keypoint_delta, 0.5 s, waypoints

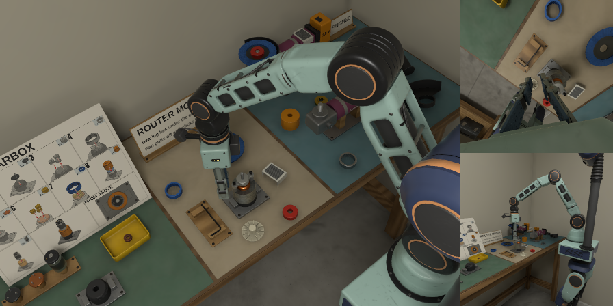R -112 984 639, 0 100 -10, 0 10 100, 23. Base. Camera 1118, -8 80 60, 100 10 0

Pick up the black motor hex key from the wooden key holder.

R499585481425489510478498465 B500500500
